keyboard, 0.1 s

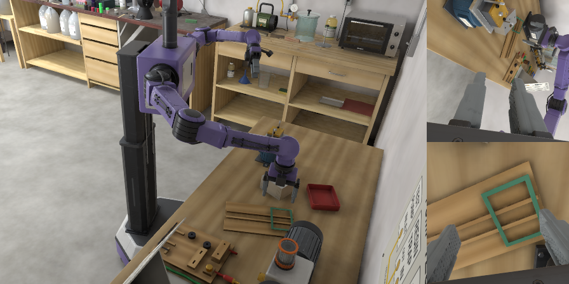R 287 827 979, 2 100 2, 95 -1 -32, 94. L 238 603 1600, 5 57 -82, 5 -82 -57, 30. Base. Camera 934, 3 53 85, 100 -6 0

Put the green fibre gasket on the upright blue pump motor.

R> d4 f9 w1 q2
